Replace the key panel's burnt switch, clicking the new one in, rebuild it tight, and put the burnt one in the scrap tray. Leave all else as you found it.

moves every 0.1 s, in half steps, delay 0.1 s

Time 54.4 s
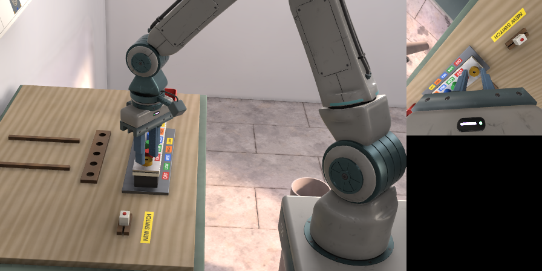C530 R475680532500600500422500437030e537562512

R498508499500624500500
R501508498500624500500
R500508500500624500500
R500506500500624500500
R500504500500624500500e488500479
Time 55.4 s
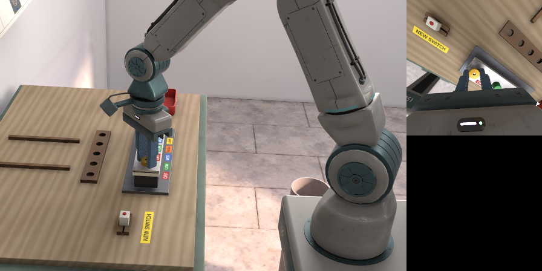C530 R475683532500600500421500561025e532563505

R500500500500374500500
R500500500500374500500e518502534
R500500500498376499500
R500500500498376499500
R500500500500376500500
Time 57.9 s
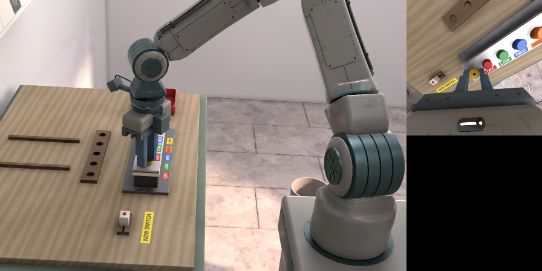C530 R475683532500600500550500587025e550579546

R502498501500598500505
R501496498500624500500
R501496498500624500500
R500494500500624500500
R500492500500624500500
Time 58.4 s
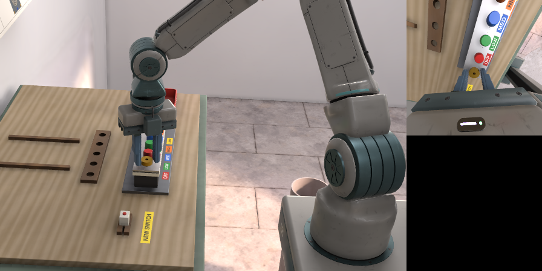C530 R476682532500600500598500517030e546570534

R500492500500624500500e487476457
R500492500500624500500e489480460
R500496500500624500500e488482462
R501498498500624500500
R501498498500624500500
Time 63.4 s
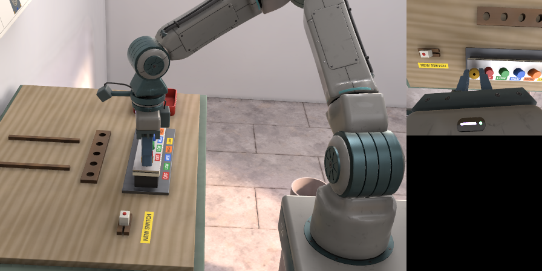C530 R475681532500600500482500598023e553587555

R502500501500472500500e510590563
hold
R502500501500498500500
hold
hold
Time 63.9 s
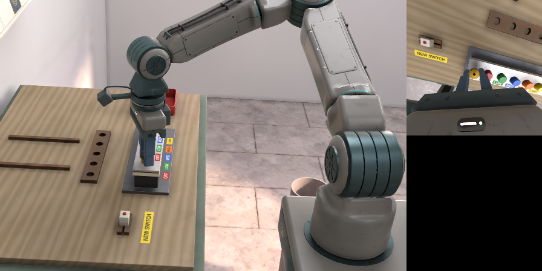C530 R475682532500600500466500594023e555599564

R502496501
R502492501e501504503
R502486501e502506505
R502484501e503504503
R500482489500516500500e499492496
R498484474500538500500
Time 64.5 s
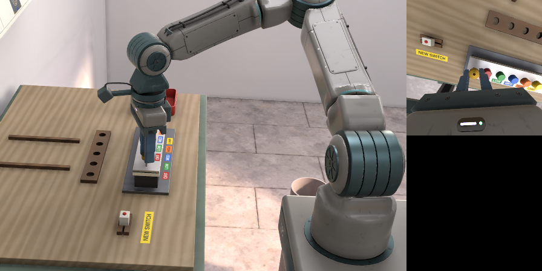C530 R476679533500600500467500594023e556599564

R498488457500570500500
R499494442500600500500
R499504436500618500500
R499518442498622499500e467448448
R501546462498624499500e464466458
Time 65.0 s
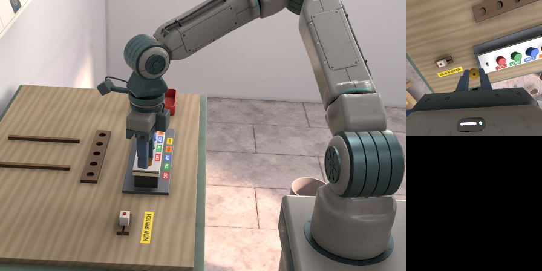C530 R475678520500600500542500591023e549586553

R501574484500624500500e457482466
R501582496500608500500
R500570500500584500500
R500548500500552500500
R500526500500522500500
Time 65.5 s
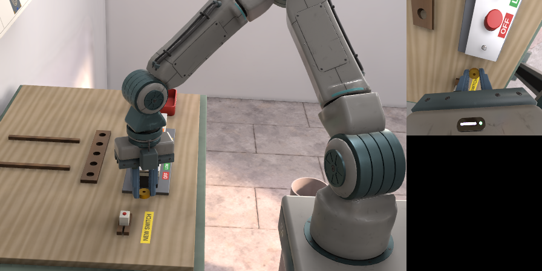C530 R475695516500600500598500522023e539584547

R500510500
R500502500500500500500
hold
hold
R500500500500500500510
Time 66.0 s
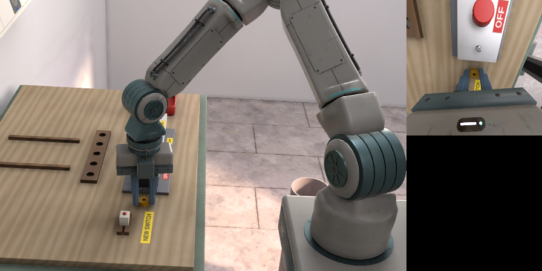C530 R475697516500600500598500517023e538584546

R500500500500500500507
hold
hold
R500494500
R500468500
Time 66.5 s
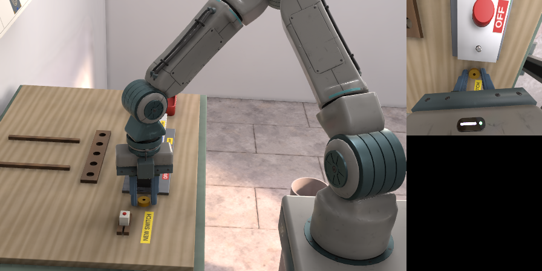C530 R475697516500600500599500517030e538584546

R501438503500500500540
R502410507500502500540e549464487
R501406522500502500533
R499432559500506500500
R499468595500510500500
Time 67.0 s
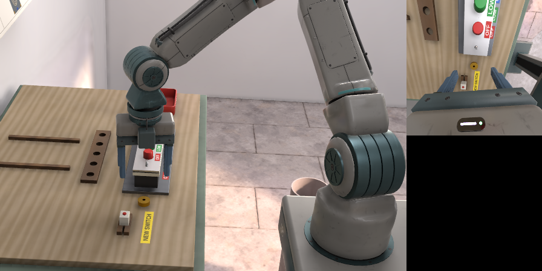C530 R475678521500600500599500515078e549577544

R500492614500514500500
R502500617500514500500e528526535
R500500614500514500500e523530538
R501502613500512500500
R501506596500510500500
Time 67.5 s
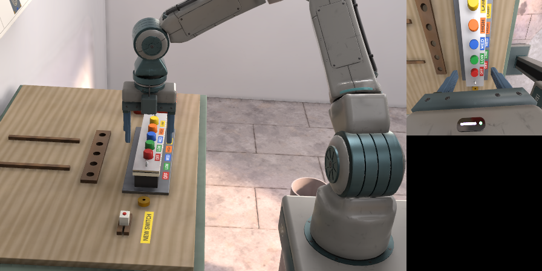C530 R475677551500600499600500504078e556583552

R499510570502508501500
R500510536
R500508513
hold
hold
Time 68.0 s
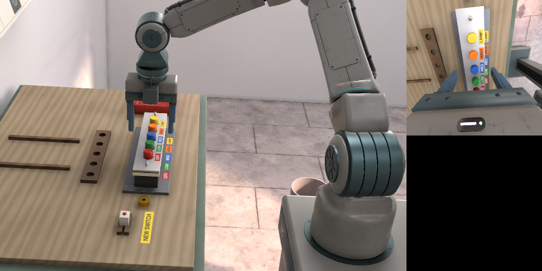C530 R475679560500600500600500500078e557586555

hold
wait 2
R503518499
R503536499498502499500
R502544501
R500538500
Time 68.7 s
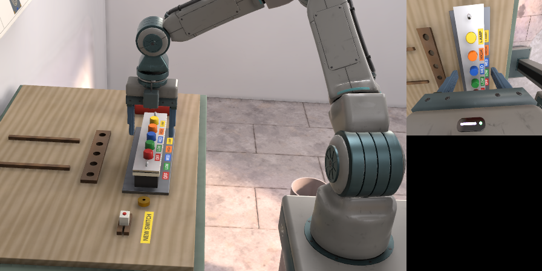C530 R476683560500600499600500499078e555588556

R501524498
R501512498e498510506
Re501506504
hold
hold
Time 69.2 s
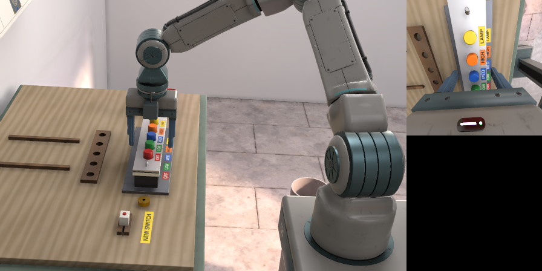C530 R476688560500600499600500499078e555590558

R500500500500500500460
R499500502500500500460
R500500500500500500460
R500500500500500500490
R500498500500500500490
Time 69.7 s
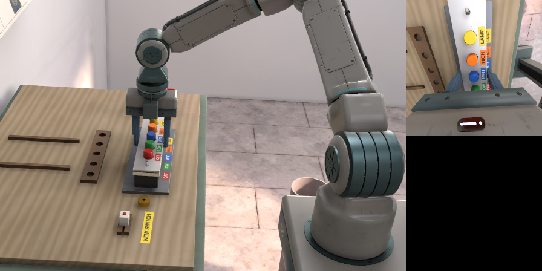C530 R476688560500600499600500499055e555590558

R500492500500500500490
R500482500
R500470500
R500464500
R500462500
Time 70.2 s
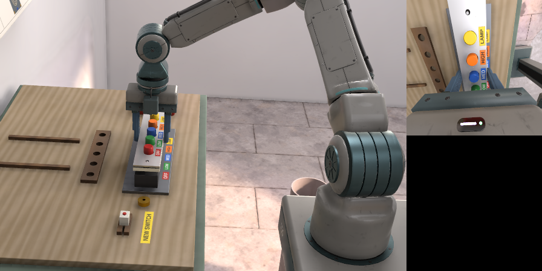C530 R476683560500600499600500499056e556587556

R500470500
R500482500
R500490500
hold
hold
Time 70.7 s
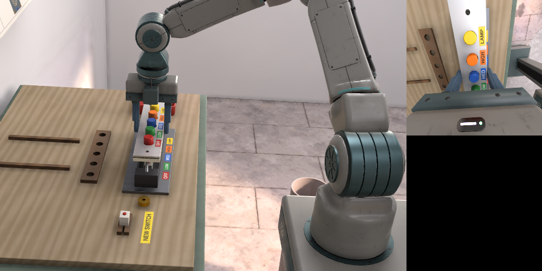C530 R476679560500600499600500499056e557585555

hold
R479498499
R453498501e462522506
R420498499e434534507
R398500500e414544504
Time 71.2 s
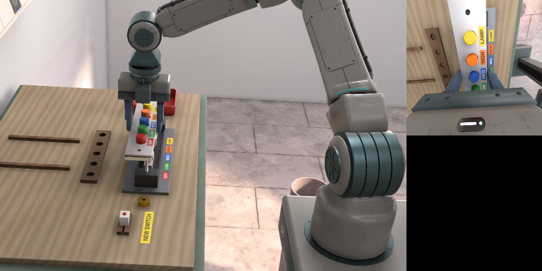C530 R467679560500600499600500499056e550589556

R384502500502498501500e401550497
R388516499
R420548499
R458576500
R487576502
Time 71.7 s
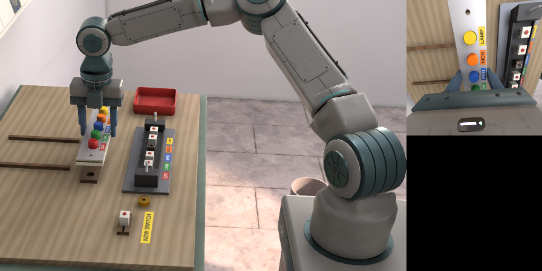C530 R444688560501600500600499500056e528603555

R497554501
R501528498
R501514498
hold
hold
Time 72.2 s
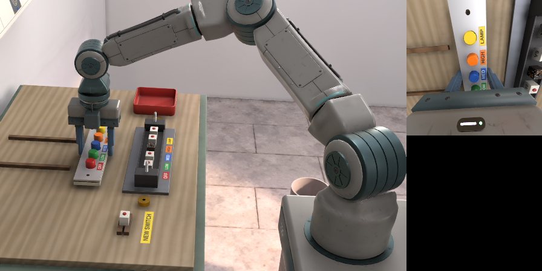C530 R444696560500600500600500500056e527607556

hold
R502502501500500500516
hold
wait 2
R500496500
R500480500e504496499
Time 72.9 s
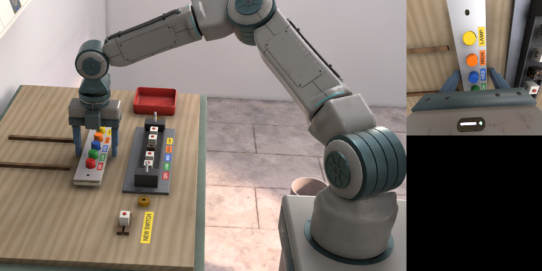C530 R444696560500600500600500500072e527607556

R500460500e508486496
R500438500e511476493
R509428499500500500460
R547442499
R589462499
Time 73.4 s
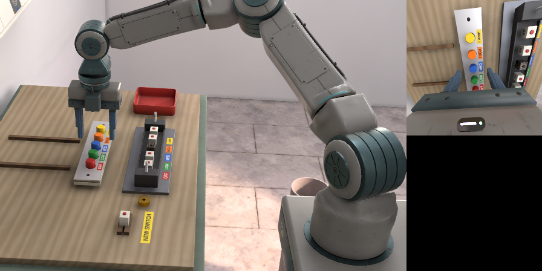C530 R447682560500600500600500500032e532599555

R618482501e603442508
R621496500500502500500e604450507
R603514498
R575526499
R540526499
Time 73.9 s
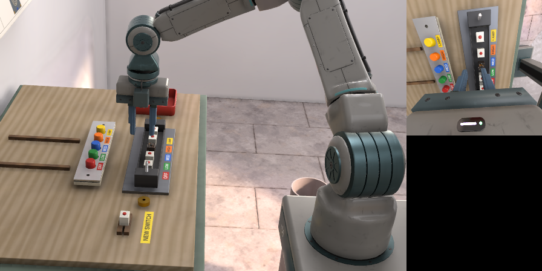C530 R474682560500600500600500499032e554588556

R515516501
R503506499
hold
hold
hold
hold
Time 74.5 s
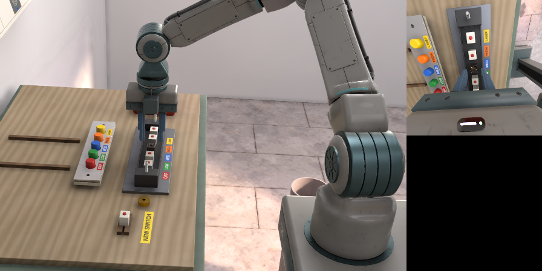C530 R476685560500600500600500499032e555588556

R500512500
R500524500
R499530497
R500526500
R500518500
R500510500
